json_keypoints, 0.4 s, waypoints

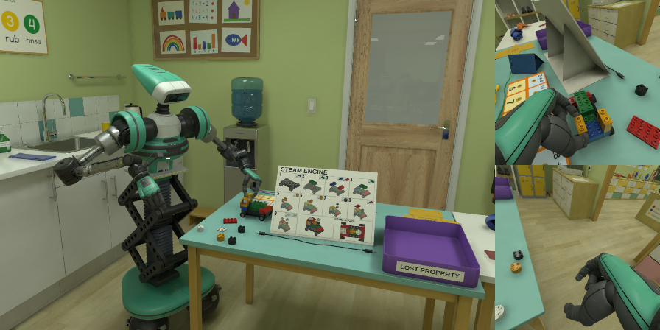R 457 -309 153, 17 38 -91, 90 -43 -1, 27, tips 15 18 124, 15 76 125, 6 44 74, -10 40 66, -22 39 59. L 483 175 92, 11 -44 -89, -97 -26 0, 15, tips 15 -26 124, 15 -67 125, 7 -45 62, -10 -43 56, -22 -42 51. Base. Camera 1620 -1143 655, -64 73 -23, 75 66 1
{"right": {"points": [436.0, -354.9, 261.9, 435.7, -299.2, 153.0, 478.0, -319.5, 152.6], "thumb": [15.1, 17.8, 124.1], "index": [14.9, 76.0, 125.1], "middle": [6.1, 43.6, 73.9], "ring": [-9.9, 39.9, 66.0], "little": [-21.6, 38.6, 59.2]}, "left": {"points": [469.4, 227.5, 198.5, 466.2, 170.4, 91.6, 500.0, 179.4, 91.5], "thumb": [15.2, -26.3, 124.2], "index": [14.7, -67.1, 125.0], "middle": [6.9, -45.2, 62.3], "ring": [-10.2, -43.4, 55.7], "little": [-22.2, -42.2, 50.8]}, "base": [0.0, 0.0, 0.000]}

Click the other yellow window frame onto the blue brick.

{"right": {"points": [436.4, -354.5, 261.3, 436.3, -299.0, 152.4, 478.2, -319.1, 152.1], "thumb": [15.2, 17.7, 124.2], "index": [14.9, 75.2, 125.0], "ring": [-10.0, 39.9, 66.1], "little": [-21.1, 38.4, 59.0]}, "left": {"points": [470.2, 227.0, 196.0, 474.0, 171.7, 89.1, 493.9, 177.0, 89.0], "thumb": [16.4, -44.3, 119.1], "index": [17.4, -49.2, 119.6], "middle": [6.9, -44.4, 62.8], "ring": [-10.3, -43.6, 55.6], "little": [-21.8, -42.2, 50.7]}, "base": [0.2, 0.8, -0.001]}
